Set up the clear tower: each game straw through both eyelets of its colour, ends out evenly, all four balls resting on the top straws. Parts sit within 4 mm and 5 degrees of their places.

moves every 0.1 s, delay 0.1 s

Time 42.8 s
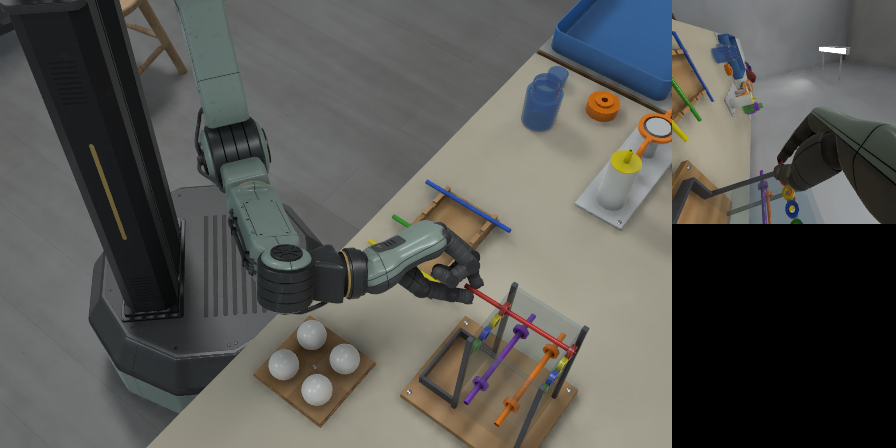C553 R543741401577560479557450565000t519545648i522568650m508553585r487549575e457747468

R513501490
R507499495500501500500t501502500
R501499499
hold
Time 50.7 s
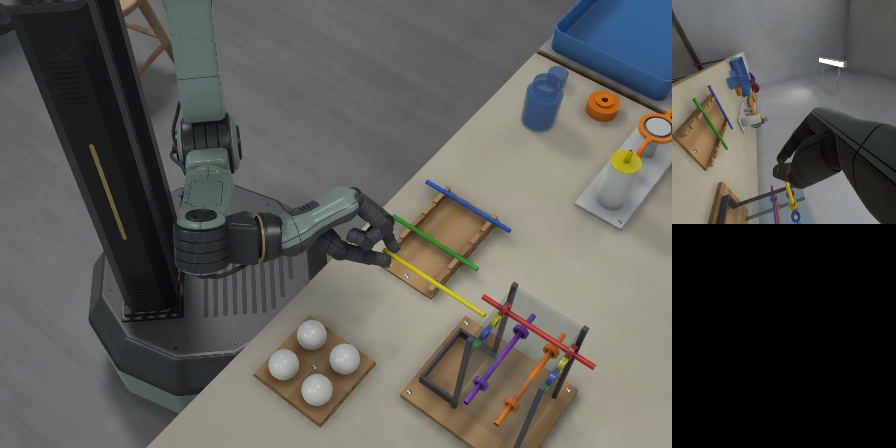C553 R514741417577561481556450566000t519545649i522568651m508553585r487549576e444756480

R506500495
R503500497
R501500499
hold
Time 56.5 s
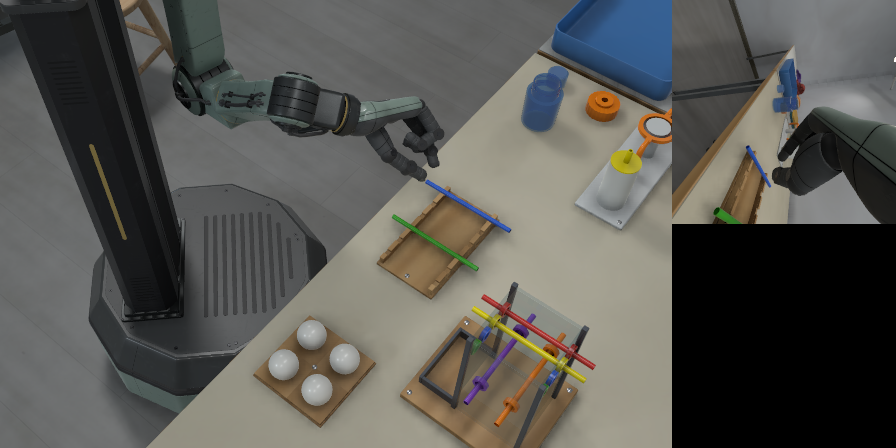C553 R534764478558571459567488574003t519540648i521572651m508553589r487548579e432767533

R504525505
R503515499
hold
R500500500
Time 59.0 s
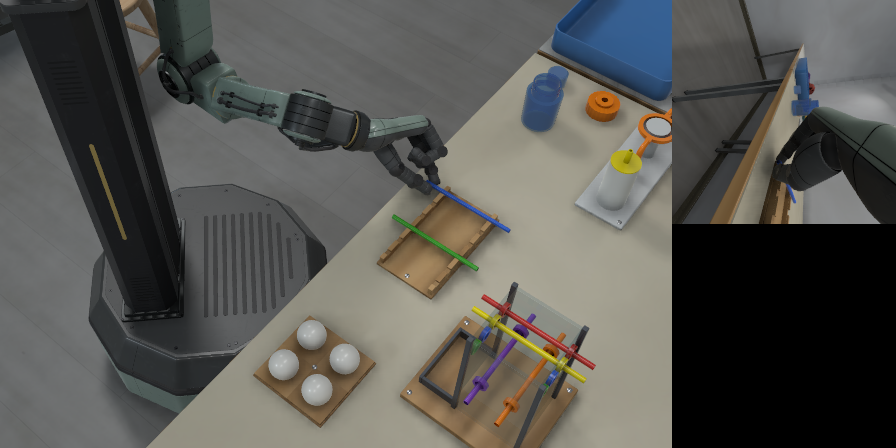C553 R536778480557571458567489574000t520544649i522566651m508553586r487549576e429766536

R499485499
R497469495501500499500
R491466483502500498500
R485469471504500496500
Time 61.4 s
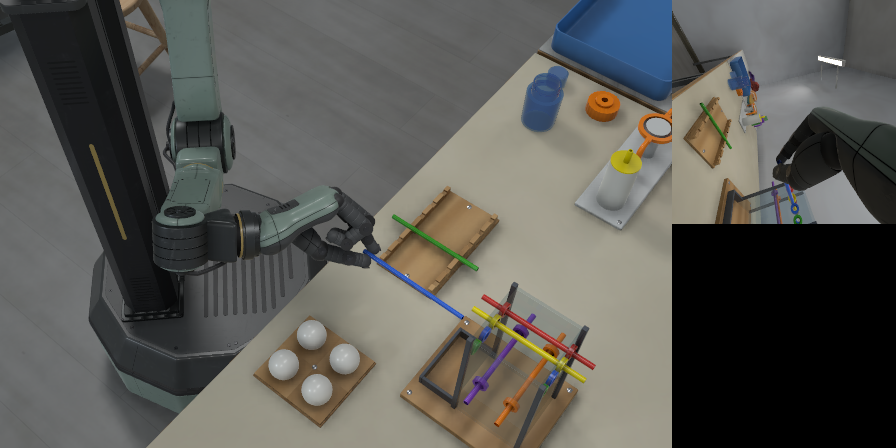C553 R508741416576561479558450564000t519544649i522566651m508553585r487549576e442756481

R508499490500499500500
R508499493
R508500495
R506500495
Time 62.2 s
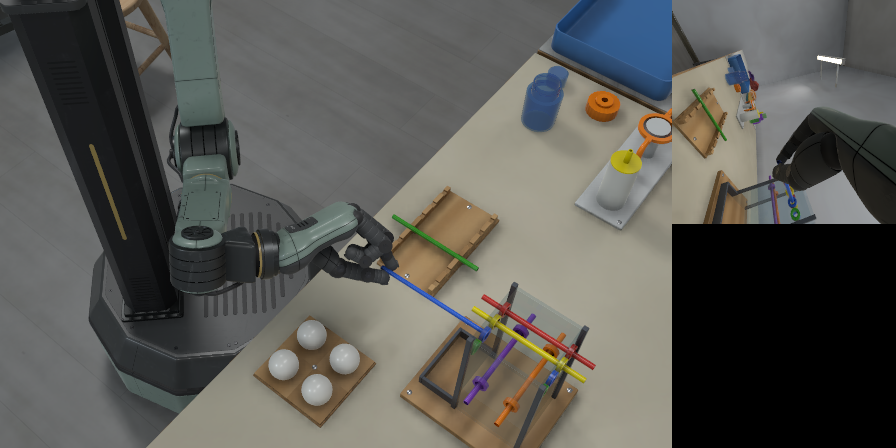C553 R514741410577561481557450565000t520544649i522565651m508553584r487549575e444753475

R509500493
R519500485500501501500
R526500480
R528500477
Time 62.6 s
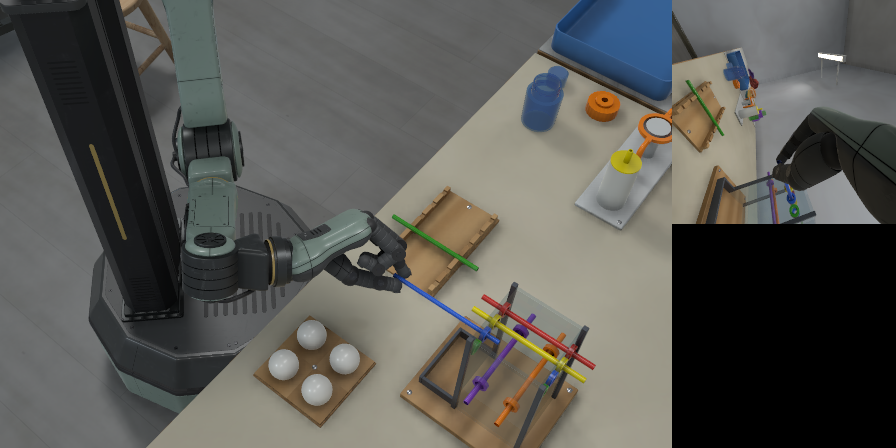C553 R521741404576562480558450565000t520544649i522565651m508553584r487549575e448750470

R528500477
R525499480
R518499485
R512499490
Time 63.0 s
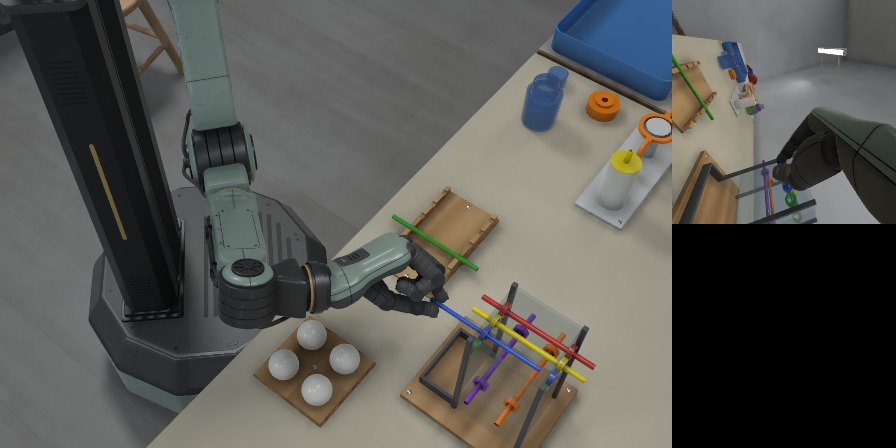C553 R532741396576562481557450565000t520544649i522565651m508553584r487549575e453743463

R506500495
hold
hold
hold
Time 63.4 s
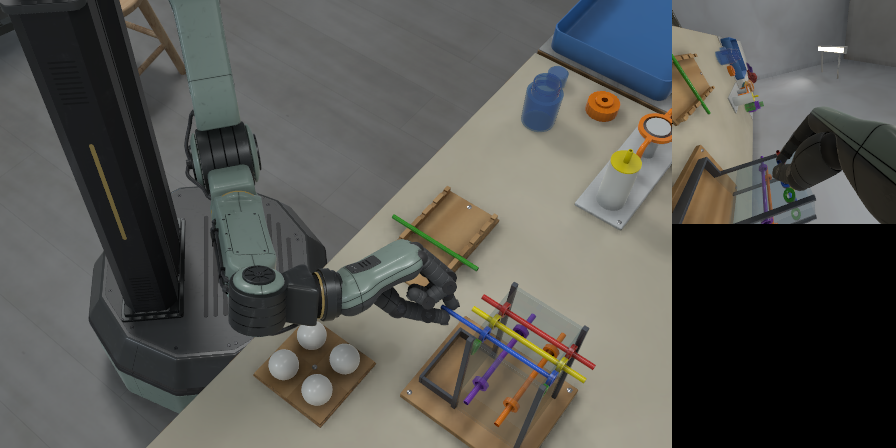C553 R533741394576562480558450565000t520544649i522565651m508553584r487549575e454742462

R507500495
R513500489
R515500488
R513499490
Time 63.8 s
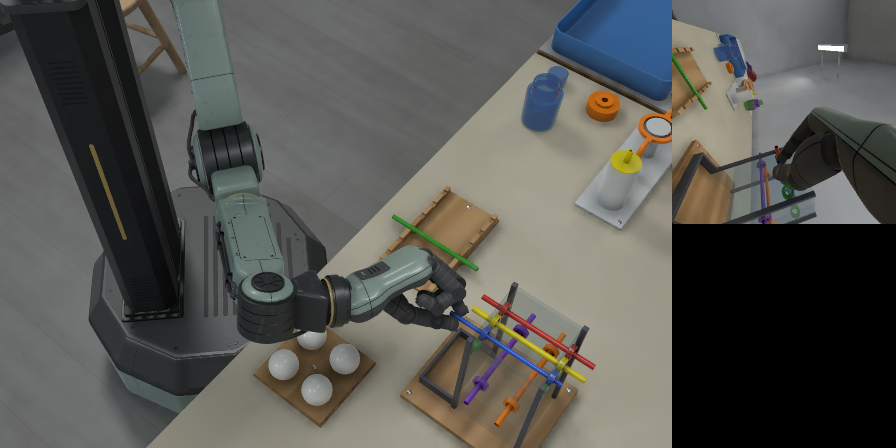C553 R537741391576562480558450565000t520544649i522565651m508553584r487549575e456740460

R507499494
R502499498
hold
hold
Rt500502500i500498500
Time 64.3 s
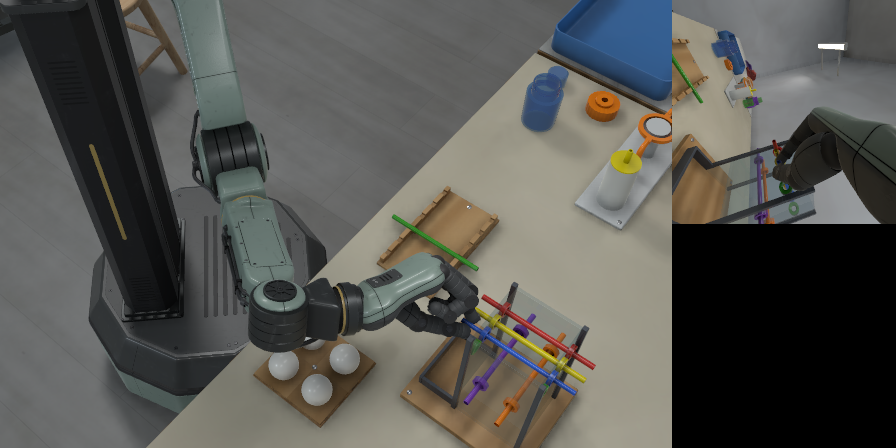C553 R540741389576562480558450565000t520544649i522565651m508553584r487549575e458737457

Rt499500500i500499500
Rt500499500i500500499
Ri500501500
Rt501499500
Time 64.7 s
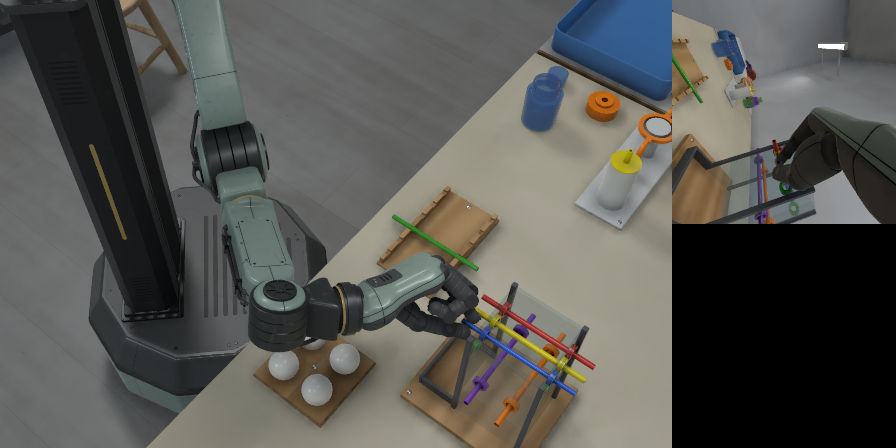C553 R540741389576562480558450565000t519543649i522566651m508553584r487549575e458738457

Ri500501500
Rt500496499i499504499
hold
Rt500498500i500504500m500500501r500500501
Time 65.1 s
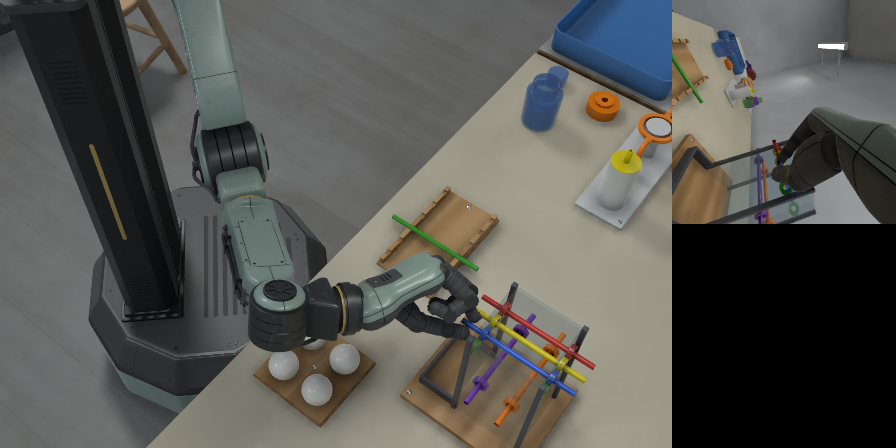C553 R540741389576562480558450565000t520541649i522568650m508553584r487549575e458738457

Rt500501500i500502500m500500503r500499503
hold
Rm500500503r500500502
Rr500500501
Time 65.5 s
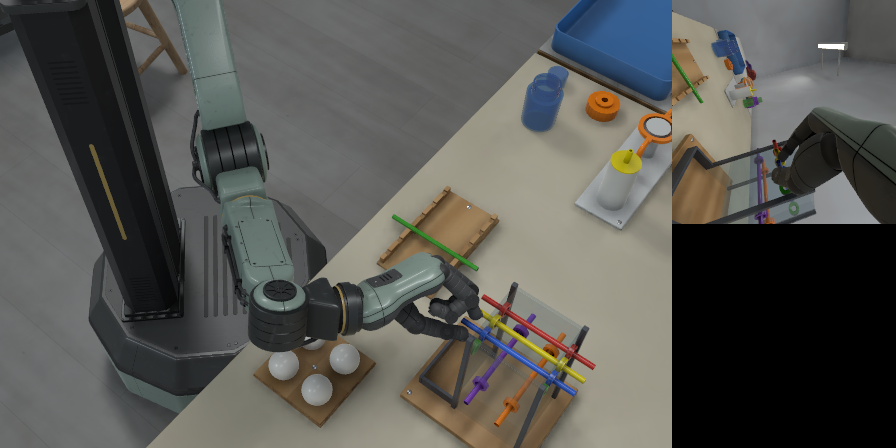C553 R540741389576562480558450565003t520540649i521572650m508553587r487548578e458738457

hold
hold
R489500510
R478501521
R475504531499500501500
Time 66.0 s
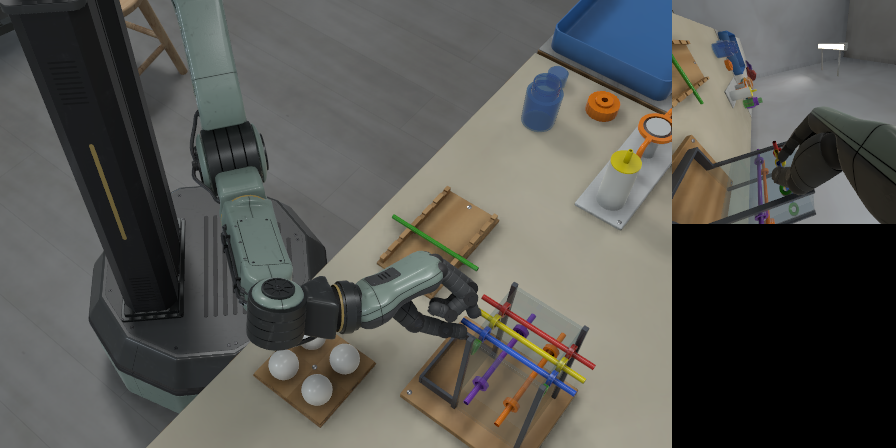C553 R536741392576562480558450565003t520540649i521572650m508553588r487548579e455742461

R478507539497500503500
R484511544495500504500m500500501r500500501
R490514546494499505500
R493515548494499506500
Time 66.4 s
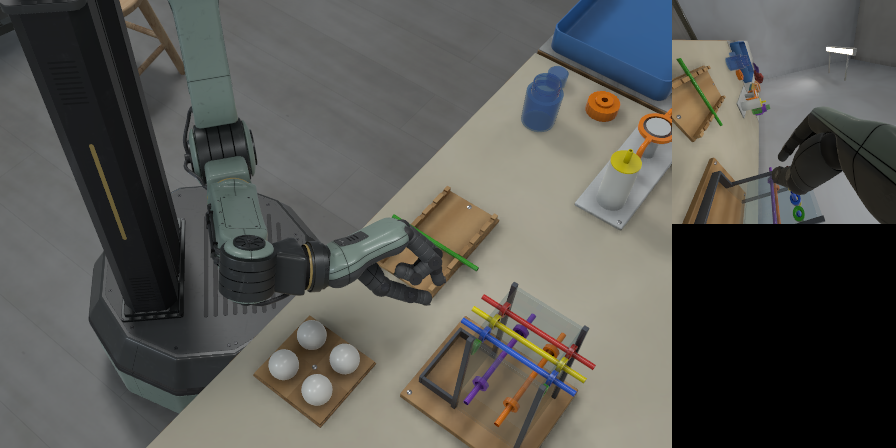C553 R528745409573564475561457567003t520540649i521572650m508553589r487548579e450754477

R492515549495500506500
R492515549495500505500
R493515548494499505500
R493516547494499506500
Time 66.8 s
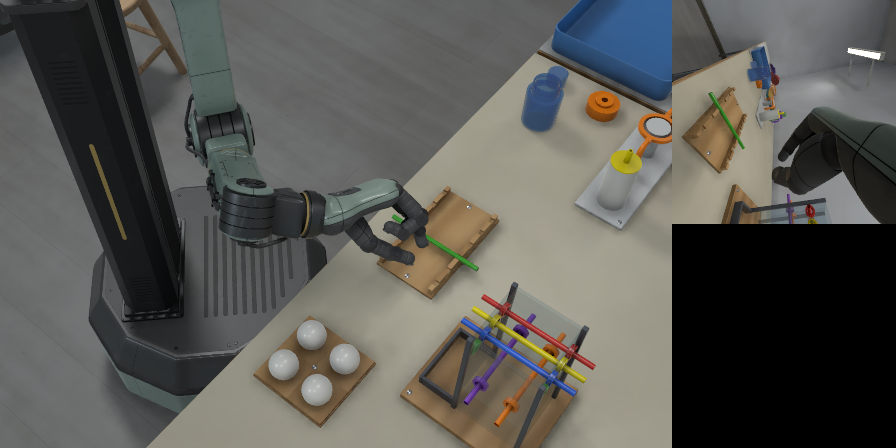C553 R524751430567568469564469570003t520540649i521572650m508553589r487548579e447763497

R492516547494499506500
R492515548494499506500
R493516547495500505500
R495522540495500505500
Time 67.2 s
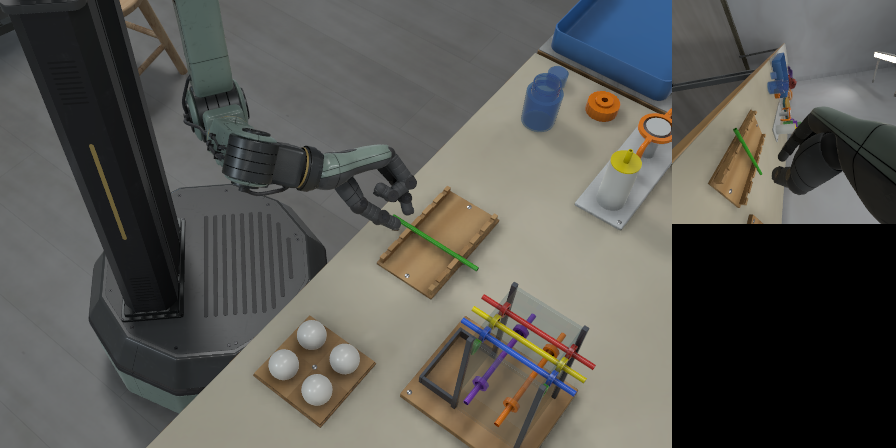C553 R520758449561570463566481573003t520540649i521572650m508553589r487548579e443766513

R497528532496499504500
R500529518498499502500
R503525505499500501500
R503515499
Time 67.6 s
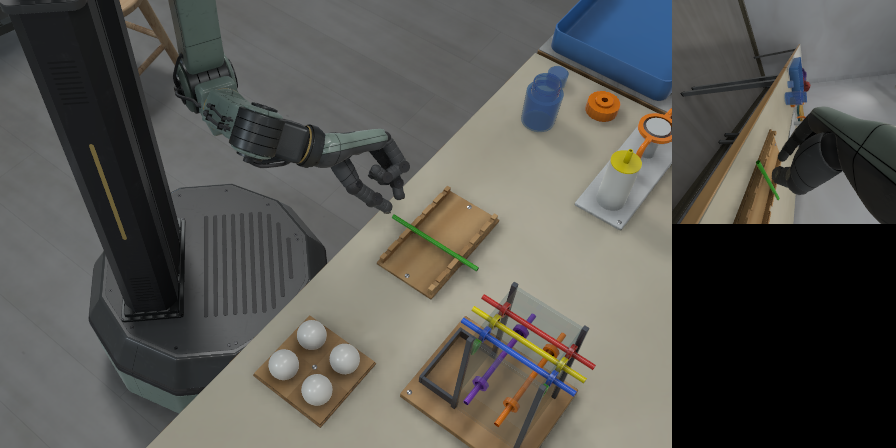C553 R519770463557571458567490573003t520540649i521572650m508553589r487548580e436767532

hold
hold
hold
hold
R502506499
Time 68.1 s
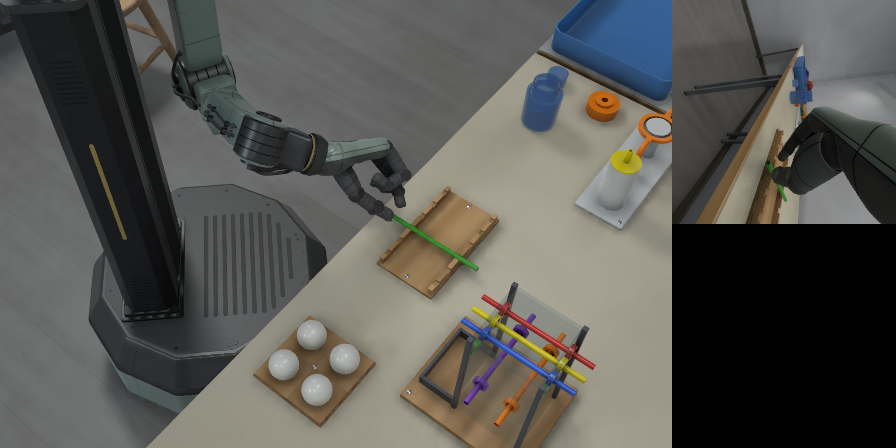C553 R520773462557571458567490573003t520540649i521572650m508553589r487548580e436767532

R504512498
R504513498
R503511498
hold
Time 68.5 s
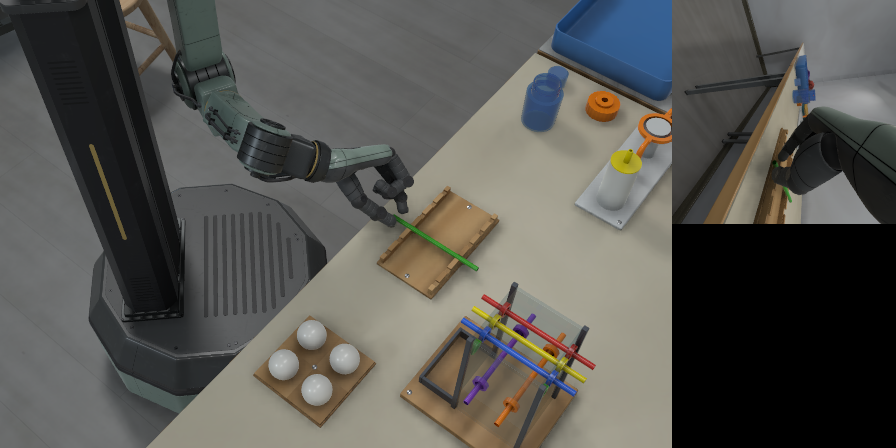C553 R521777461557571458567490573003t520540649i521572650m508553589r487548580e435767532

hold
R500500500
hold
Rt500501500i500499500
Rt500505500i500496500
hold
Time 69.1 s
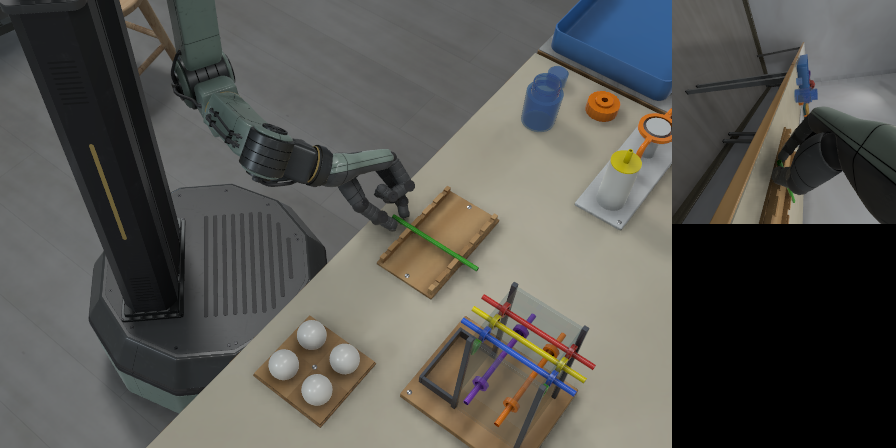C553 R521778461557571458567490574002t520541649i521571650m508553589r487548580e435767532

Rt500504500i501495500
Rt500499500
Rt500502499i500498499m500500499r500500499
Rt500503499m500500497r500500498
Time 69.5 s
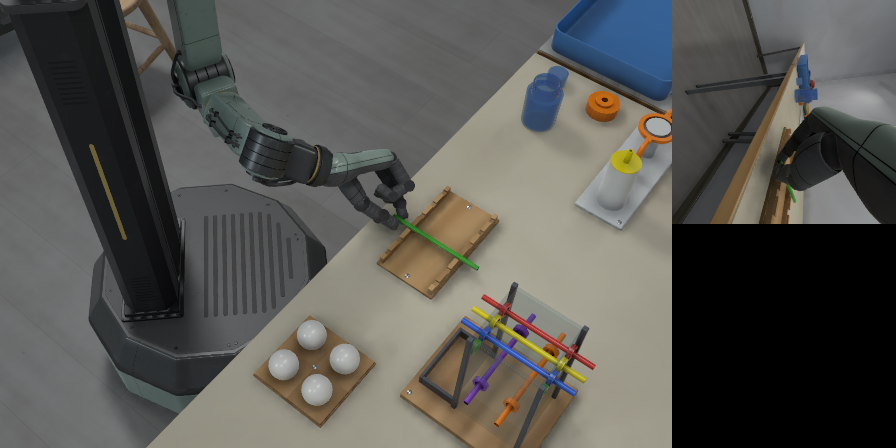C553 R521778461557571458567490573000t519543649i522567651m508553589r487548579e435767532

Rt500505499i500498499r500500497
Rm500500497r500501497
hold
hold
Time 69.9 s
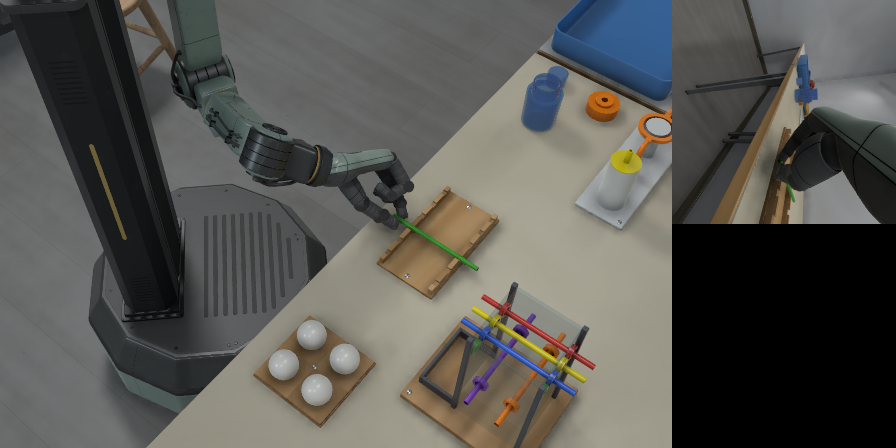C553 R521778461557571458567490573000t519545648i522568650m508553586r487549576e435767532

R499486499500500499500
R498471496501500499500
R494465486503500498500
R489466476505500496500
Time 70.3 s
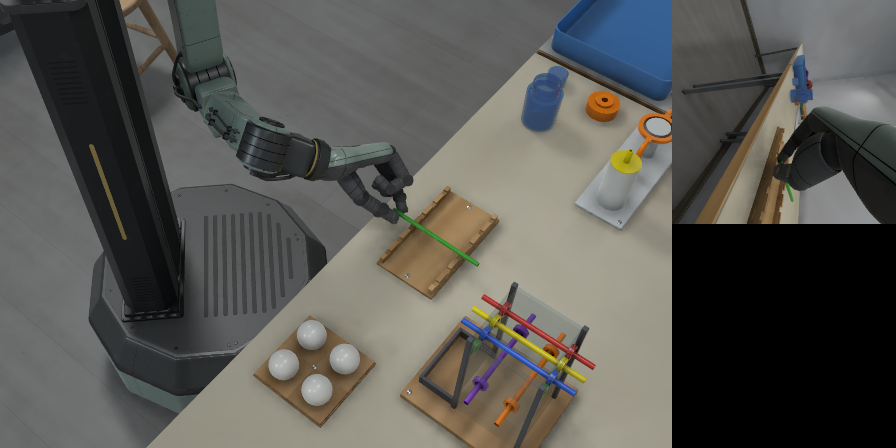C553 R521770460558570459567488573000t519545648i522568650m508553585r487549576e438767527

R484470466506500494500
R482474461507500493500
R481476459508500493500
R480477459508500493500
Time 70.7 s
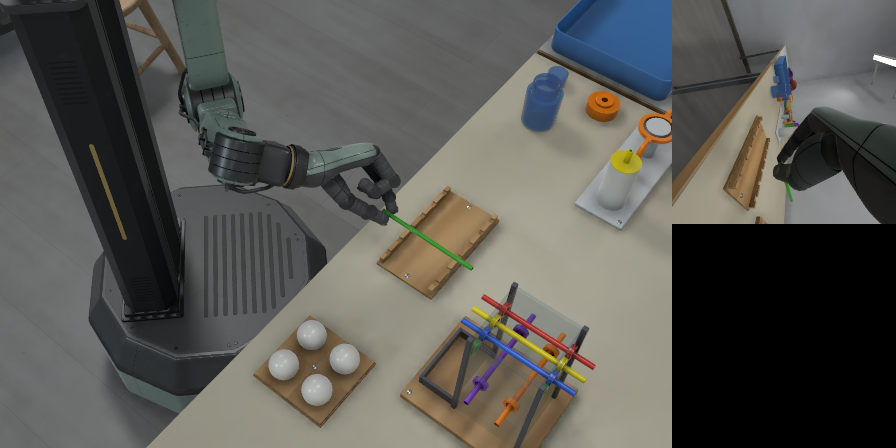C553 R514757445564568466565475572000t519545648i522568650m508553585r487549576e442766509

R480477459508500493500
R481476459508501493500
R481477459507501494500
R483479461507500494500
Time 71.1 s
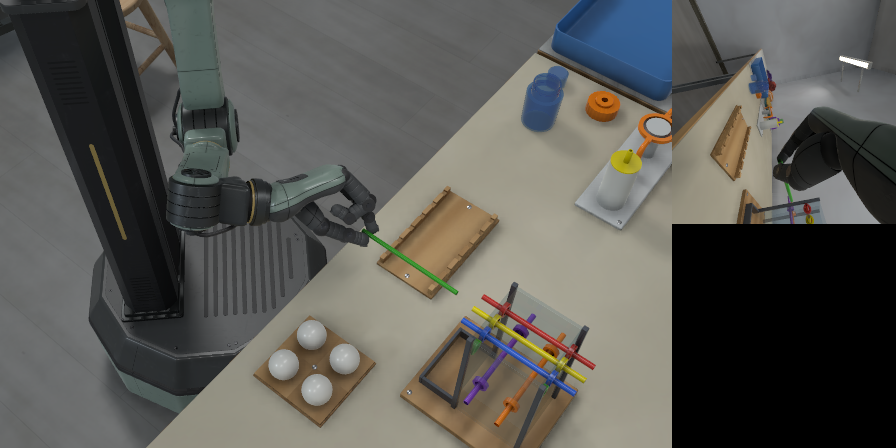C553 R505746427572565474561459567000t519545648i522568650m508553585r487549576e441760489

R491486468505500495500
R499494476503501497500
R502499487
hold
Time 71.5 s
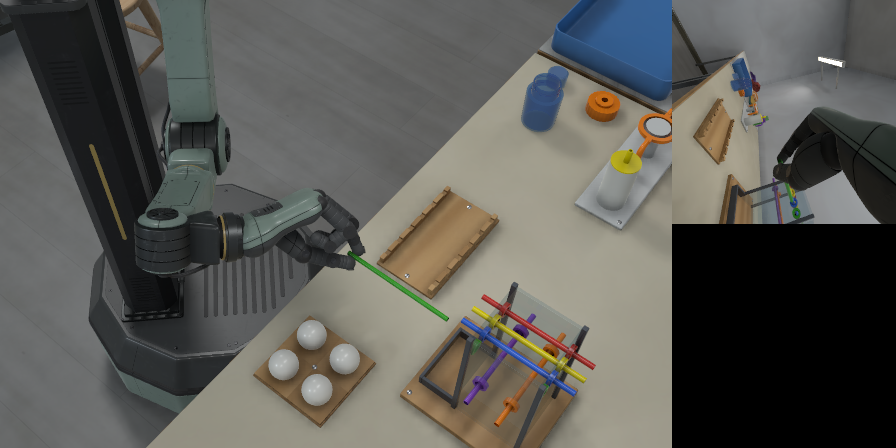C553 R502741415576562479558450564000t519545648i522568650m508553585r487549576e440756480

hold
hold
R504500495
R508500489500500499500
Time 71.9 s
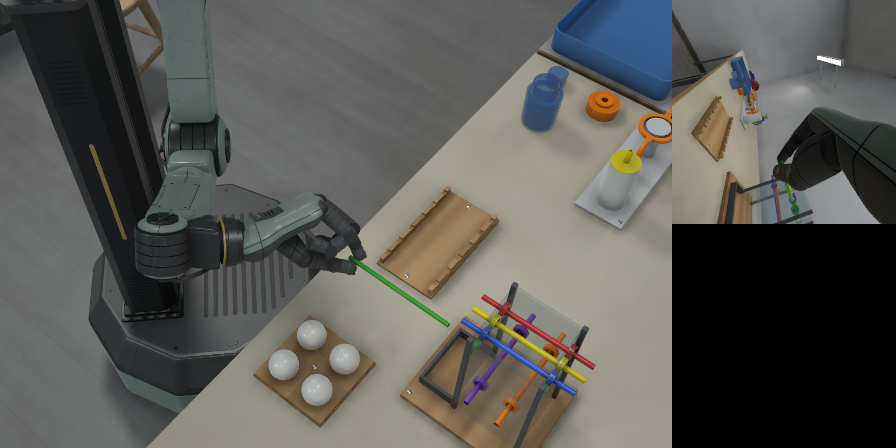C553 R502741414576562478559450564000t519545648i522568650m508553585r487549576e440756479

R510500486
R509500487499499500500
R508500490
R508499493
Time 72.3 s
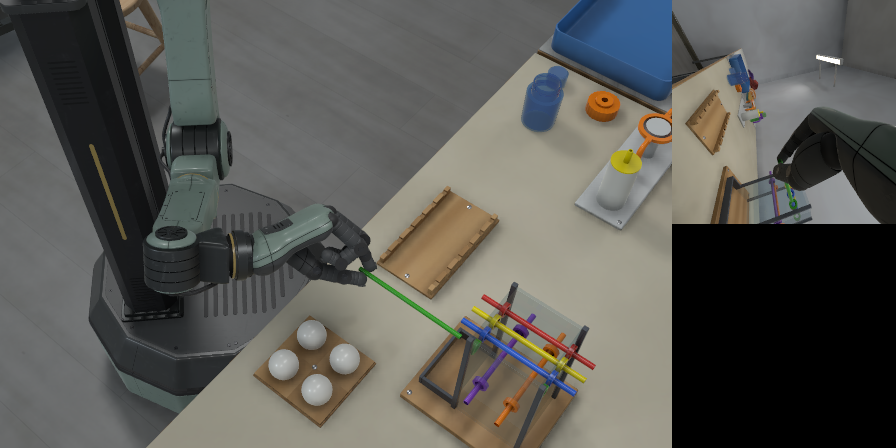C553 R506741408577561479558450565000t519545648i522568650m508553585r487549576e441753475

R508500495
R507500495
hold
R500499499
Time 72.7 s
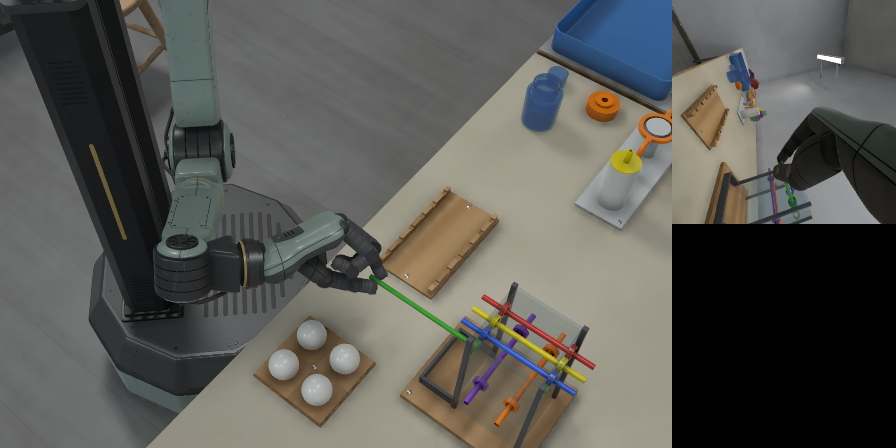C553 R509741406576561479558450565000t519545648i522568650m508553585r487549576e443752473

hold
R500500500
R502500499t501502499m500500499r500500499
R510500493
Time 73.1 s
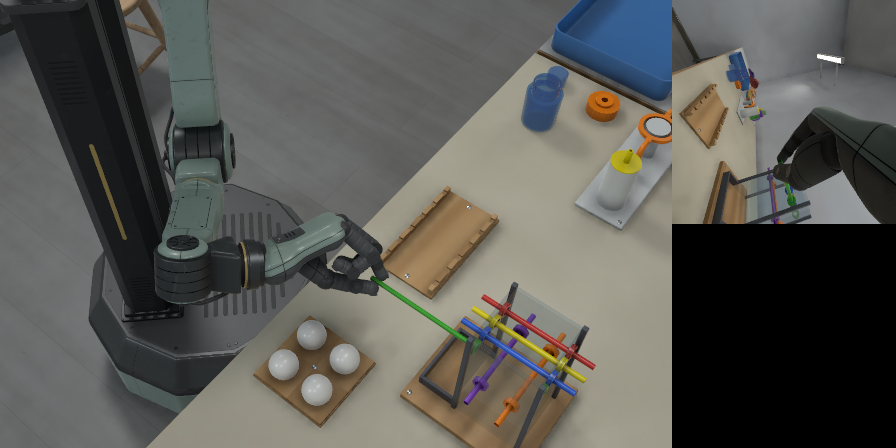C553 R510741405576561479558450565000t519545648i522568650m508553585r487549576e443752472

R518500486
R525500480
R528500476
R527499477
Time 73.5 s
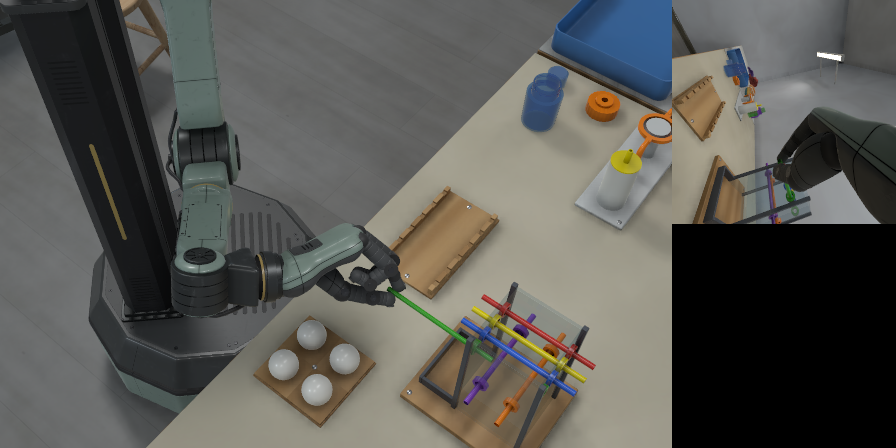C553 R517741400577561479557450565000t520545648i522568650m508553584r487549575e446748468

R525499480
R519499485
R512500490
R506500495
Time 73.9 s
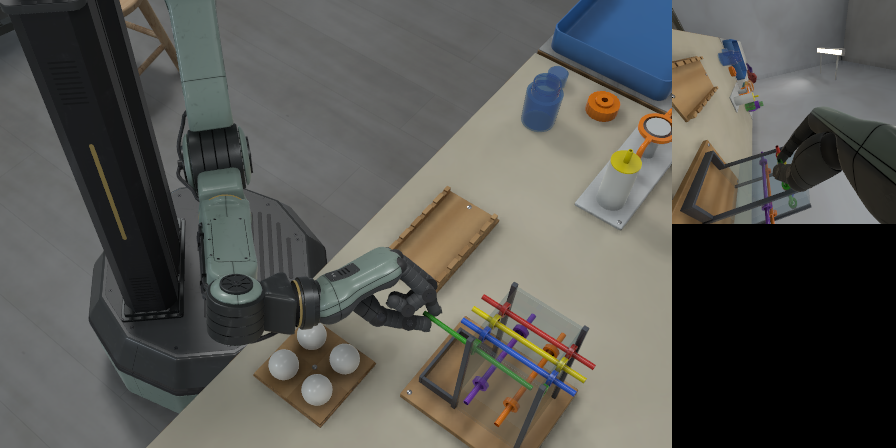C553 R528741391577561479557450565000t520545648i522568650m508553584r487549575e451741460

hold
hold
hold
R506500495
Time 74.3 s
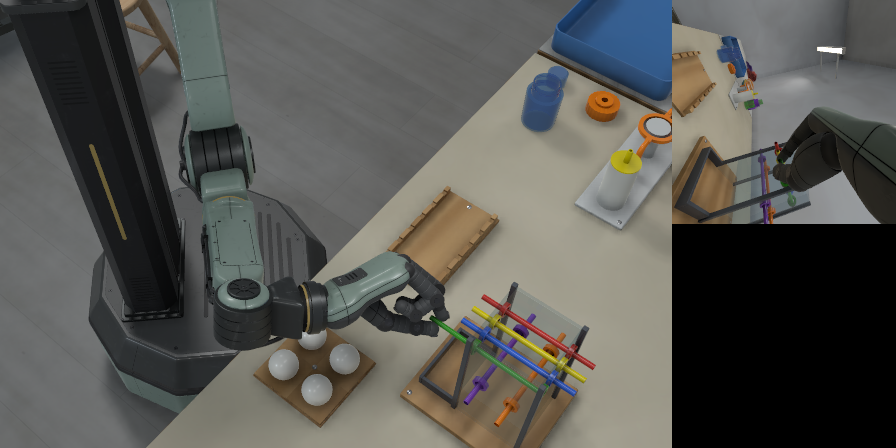C553 R529741389576561479558450565000t520545648i522568650m508553584r487549575e452740459

R513500489
R515500488500499500500
R513500489
R507500494
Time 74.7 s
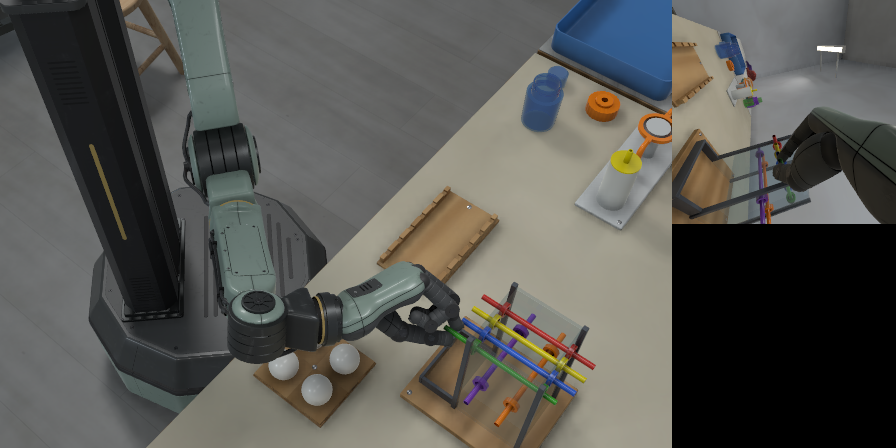C553 R535741384577561480557450565000t520545648i522568650m508553584r487549575e456735454

hold
hold
R500500500
hold
hold
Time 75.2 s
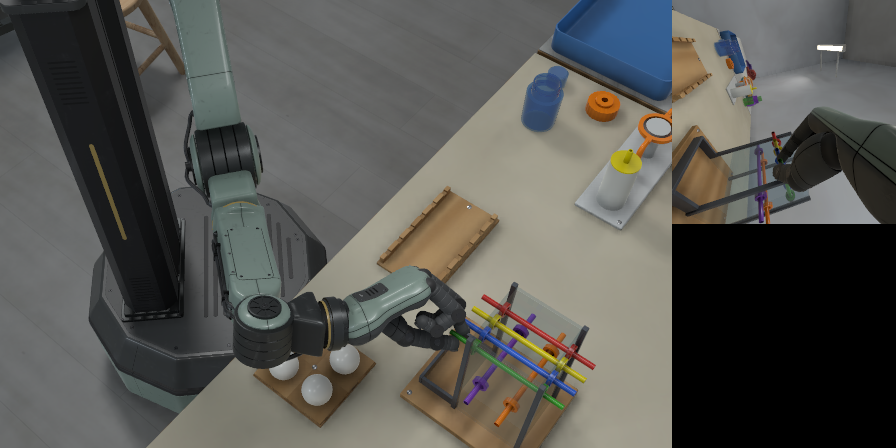C553 R536741384577561479557450565000t520545648i522568650m508553584r487549575e456735454

R501499500
R501499500500499499500
R501500500
hold
hold
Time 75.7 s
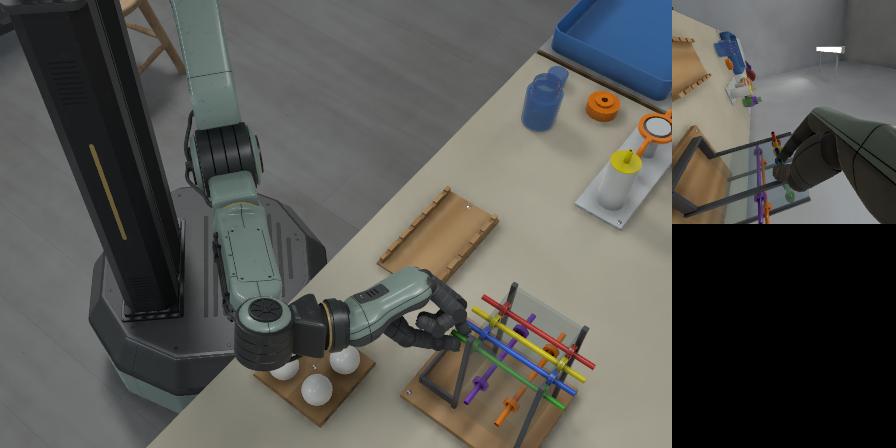C553 R536741384577560480556450566000t520545648i522568650m508553584r487549575e456734453

hold
Rt500501500i500498500
Rt499500500i500499500
Rt500499500i500501500
hold
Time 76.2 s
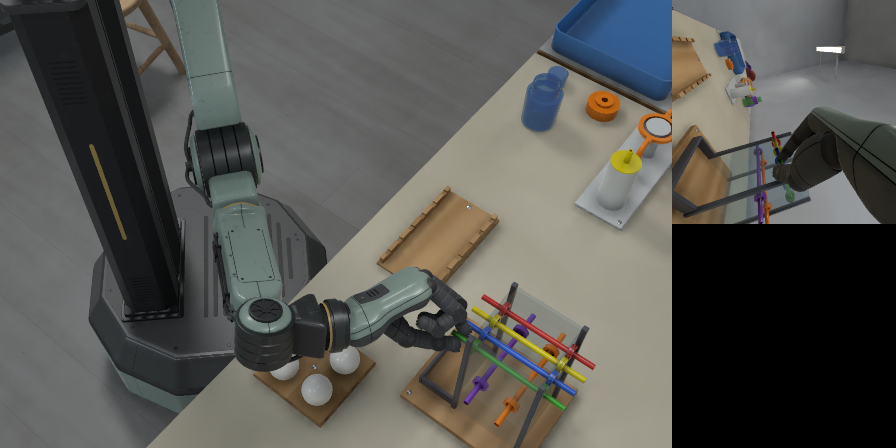C553 R536741384577560480556450566000t520544648i522568650m508553584r487549575e456734453

Rt501499500i500502500
hold
Rt500498500i500502500
Rm500500502r500500502
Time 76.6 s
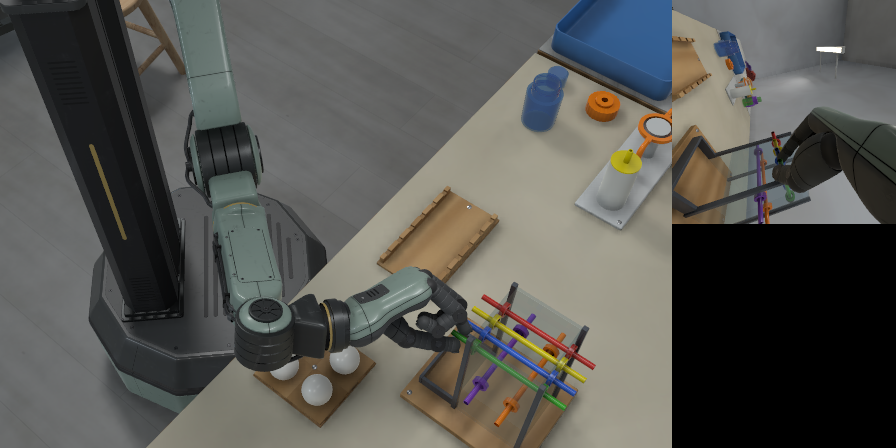C553 R536741384577560480556450566000t520543648i522570650m508553584r487549575e456734453

Rm500500503r500499503
Ri499501500r500499504
Rm500500502
Ri500501500r500500501
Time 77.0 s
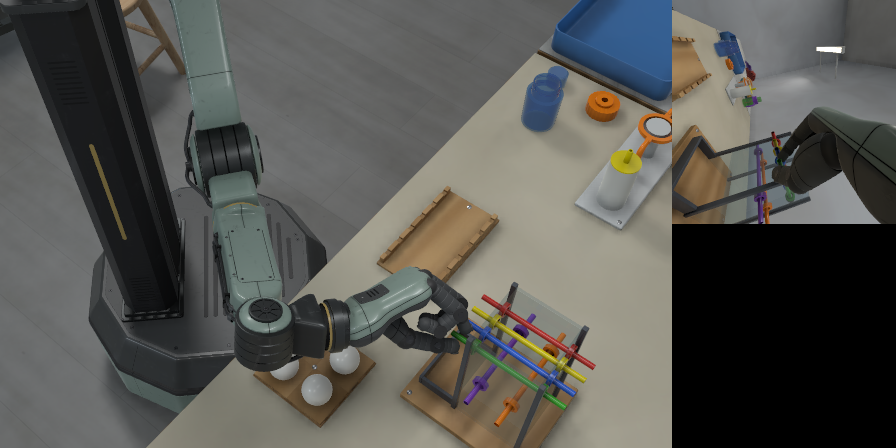C553 R536741384577560480556450566001t520542648i521571650m508553587r487548578e456734453

hold
hold
hold
R487500510t499496500i499504500m500500501
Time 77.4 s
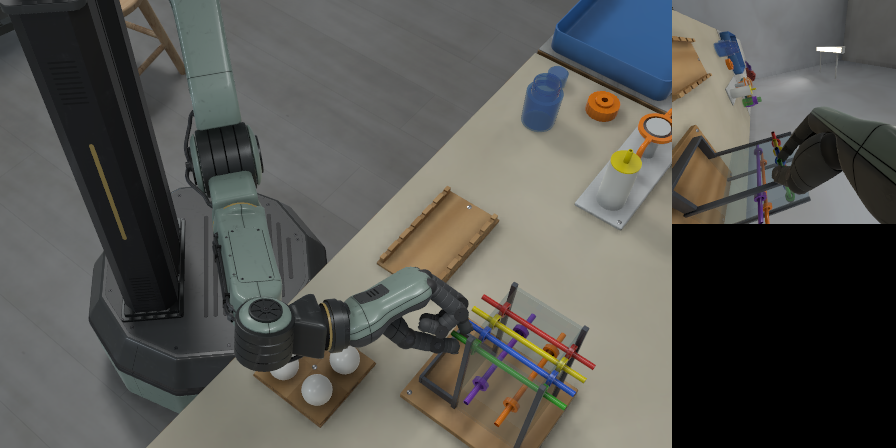C553 R536741384577560480556450566001t520542648i521571650m508553588r487548579e456734453

R473501521499501501500t500492501i499509500
R463505525498503501500t500490500i499510500r500500501
R458508525498504502500t500489500i499510500
R455513523497505503500t500489500i499509500m500500501
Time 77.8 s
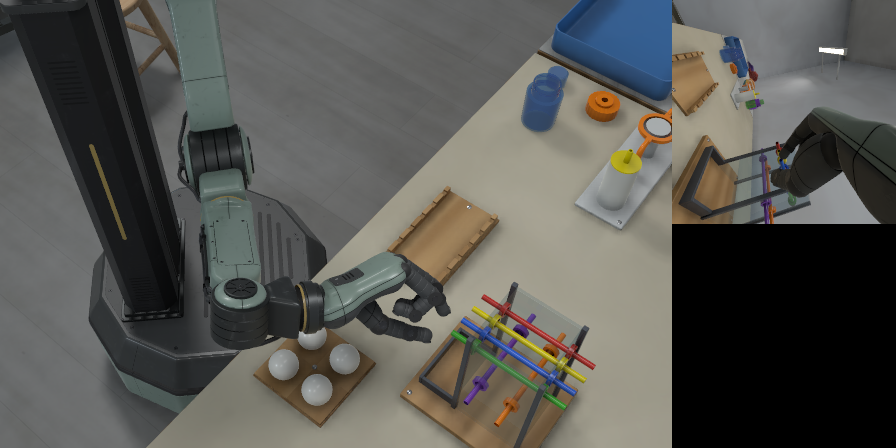C553 R523743392576561476559452565014t520533649i521581650m508553589r487548579e448746465

R454517521496506503500
R453518520495507503500t500496500
R452517521495507504500
R453517521496507504500
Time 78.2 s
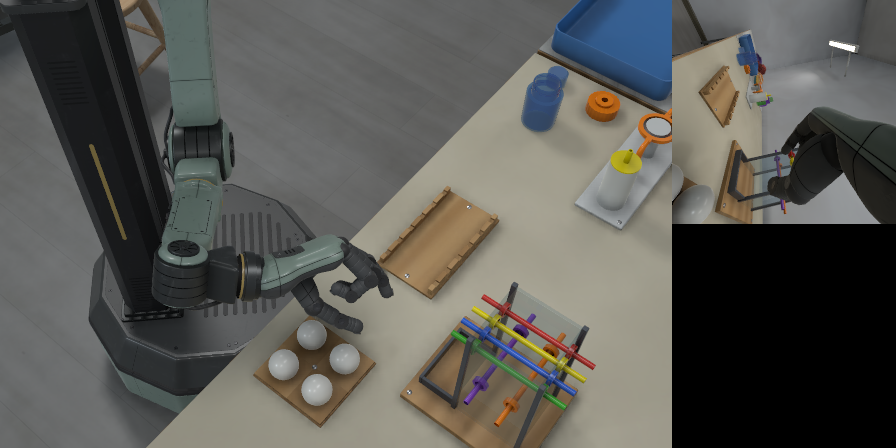C553 R502750401570562464568460561027t519524649i520588650m508553590r487548580e439756480

R455519519496506504500
R460525516496506504500
R469531512497505503500
R484532506498503502500
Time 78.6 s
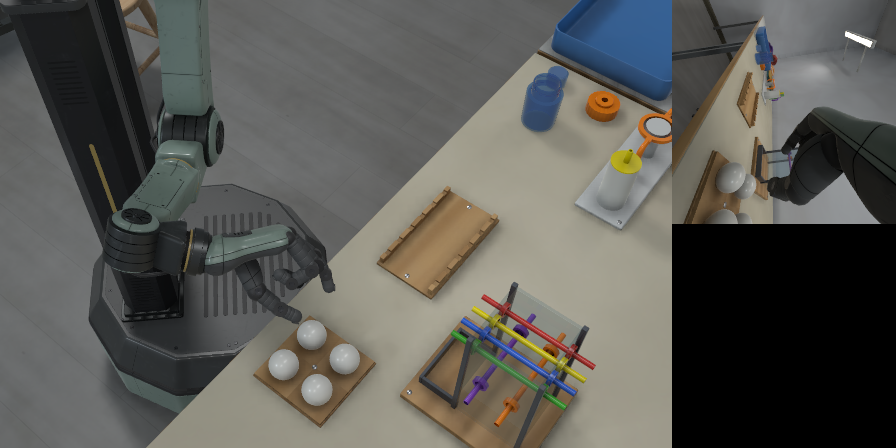C553 R483759408562563453576467557027t519524649i520588650m508553590r487548580e434762495

R497528500
R502518498
hold
hold
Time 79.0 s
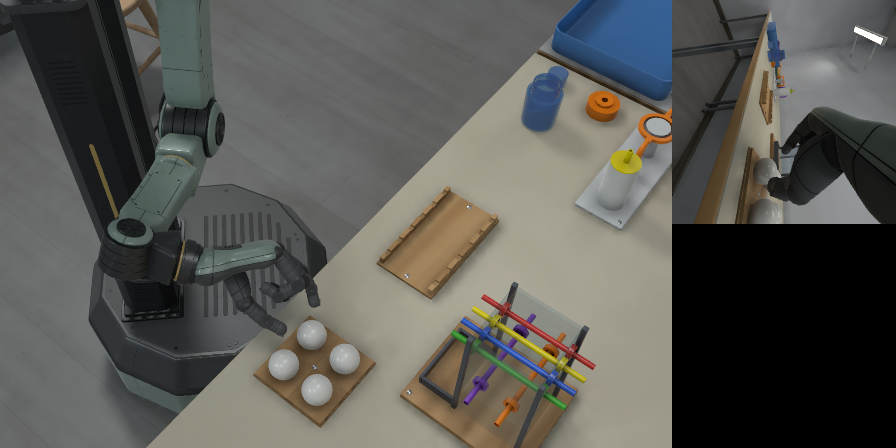C553 R481769409561563452577469556027t519524649i520588650m508553590r487548580e434763497

hold
hold
R504506497
R508512494
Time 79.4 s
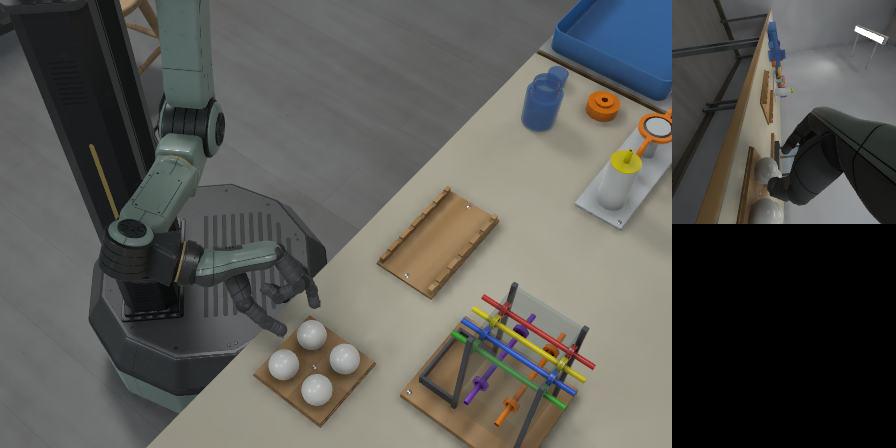C553 R482769408561563452577469556027t519524649i520588650m508553590r487548580e435763497

R509514494
R506512496
R503506498
hold
